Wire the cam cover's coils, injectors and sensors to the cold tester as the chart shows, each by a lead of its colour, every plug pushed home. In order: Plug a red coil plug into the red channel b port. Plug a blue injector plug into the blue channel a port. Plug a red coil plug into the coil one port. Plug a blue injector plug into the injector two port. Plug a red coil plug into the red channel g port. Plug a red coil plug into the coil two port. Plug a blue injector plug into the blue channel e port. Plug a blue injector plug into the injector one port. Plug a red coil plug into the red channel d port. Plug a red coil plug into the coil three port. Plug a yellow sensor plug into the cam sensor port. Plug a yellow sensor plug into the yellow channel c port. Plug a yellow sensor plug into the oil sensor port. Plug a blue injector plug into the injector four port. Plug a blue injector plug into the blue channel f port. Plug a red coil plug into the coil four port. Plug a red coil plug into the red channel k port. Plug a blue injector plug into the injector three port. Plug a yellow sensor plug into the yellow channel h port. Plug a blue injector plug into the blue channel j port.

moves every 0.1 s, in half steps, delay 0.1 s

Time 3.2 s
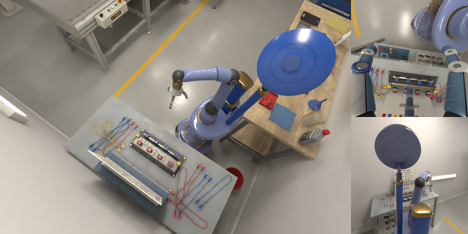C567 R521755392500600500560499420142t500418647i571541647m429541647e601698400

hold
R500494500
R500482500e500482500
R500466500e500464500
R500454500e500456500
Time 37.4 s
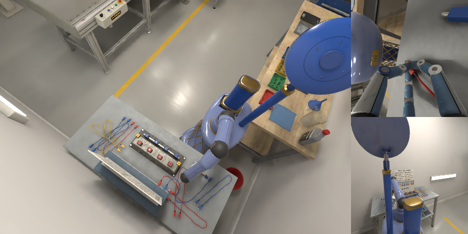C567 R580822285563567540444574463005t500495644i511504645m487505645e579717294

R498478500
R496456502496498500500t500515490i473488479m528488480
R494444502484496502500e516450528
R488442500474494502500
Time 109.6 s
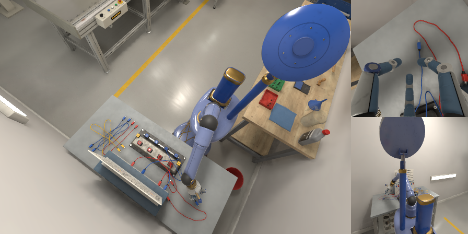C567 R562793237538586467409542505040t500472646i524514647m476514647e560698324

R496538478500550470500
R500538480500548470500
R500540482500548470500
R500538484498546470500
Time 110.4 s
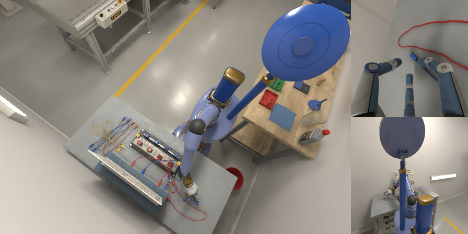C567 R562809228540570440456572554040t500472646i524514647m476514647e547708322

R504534488498508494500
R504522492498504498500
R502508498
hold
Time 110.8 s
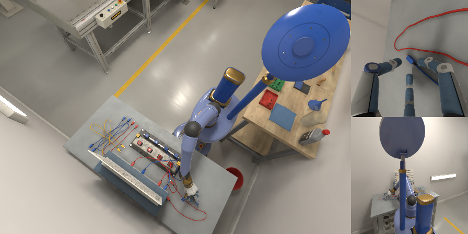C567 R562815225539567437465574557040t500472646i524514647m476514647e542714320

hold
R514506482500498500500t500502500i498498500m503498500
R526516464t500504500i496497500m505497500
R524524468500498500500t500504500
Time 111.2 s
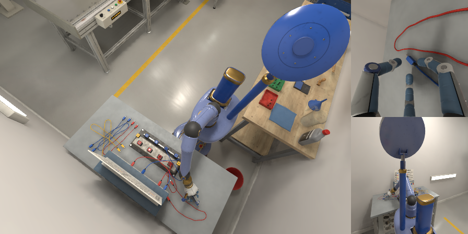C567 R564816224539567437465574557039t500472646i524514647m476514647e542715319

R512526484500498500500t500504500i495498500m505497500
R502520494t500504500i495498500m505497500
R500518498t500504500i495498500m505497500
R500510500t500504500i496497500m505497499
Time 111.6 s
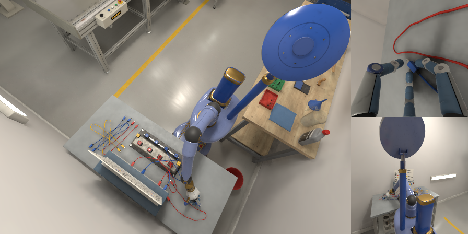C567 R567821219541567438464574556027t500477646i519511647m482510647e543720314

Rt500504500i496499500m505498500
Rt500504500i496499500m505499500
Rt500504500i496499500m505499500
Rt500504500i500502500m500501500
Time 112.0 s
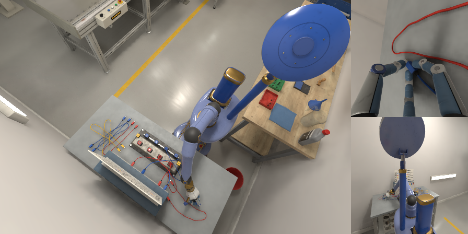C567 R567822219540567437464574556016t500482646i515507646m487506647e542721314

Rt500504500
Rt500504500
Rt500504500
Rt500505498i491497497m509496496
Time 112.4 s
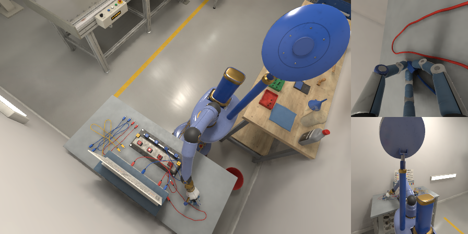C567 R567822219540567437464574556013t500487646i515506646m487506647e542721314

Rt500512492i480491489m520490488
R500496502t500520486i471485479m530484477
R502476506500498500500t500519487i470485478m531485476
R504454514502494502500t500516490i470486478m531486476
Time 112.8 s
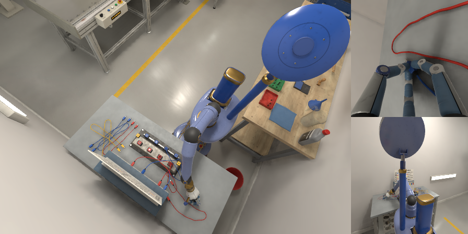C567 R567822219540567438464574556005t500494643i513504645m489504646e542721314

R504442528508486504500i470487477m531486475
R507442546514476506500t500514491
R511446568520468510500
R515450588526466514500i469487477
